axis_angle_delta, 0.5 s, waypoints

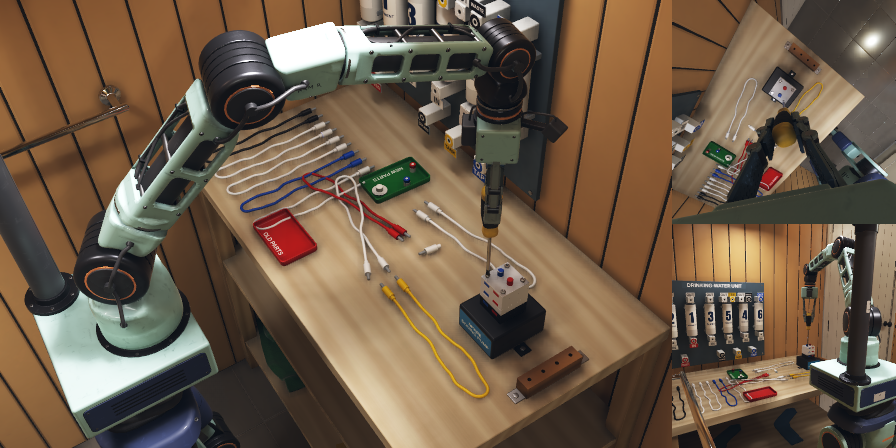R 575 -178 1161, 0 0 -100, -62 -78 0, 28. Base. Camera -28 -877 2037, 30 64 -70, 86 -50 -9

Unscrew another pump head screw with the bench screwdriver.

position: 2.0 0.0 2.1; rotation: 0.00 0.08 -1.00 3.5; gripper: 0.0
base: 0.0 0.0 0.0
